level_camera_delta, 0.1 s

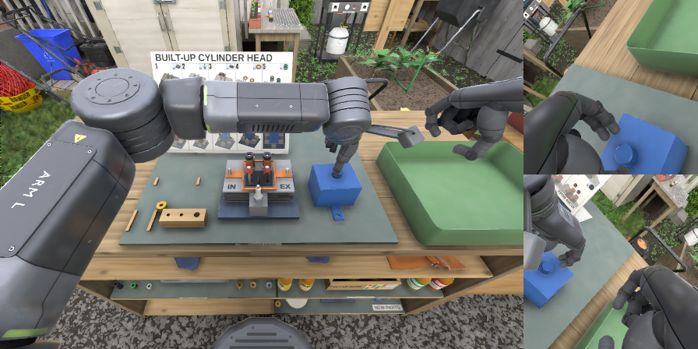R 324 246 298, 0 100 0, -26 0 97, 19, tips 16 23 106, 17 71 107, 7 43 74, -10 40 66, -22 39 59. L 190 366 373, 0 100 0, -50 0 -86, 38, tips 15 -21 124, 24 -73 125, 7 -74 126, -10 -40 66, -22 -39 60. Base. Head 0 45. Camera 494, 0 73 68, 100 0 0

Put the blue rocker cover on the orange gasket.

R500500500500500500501i500500501m500500500r500500500l500500500 L500513499500500500501t500500500m500500500r500500500l500501500 B500500500
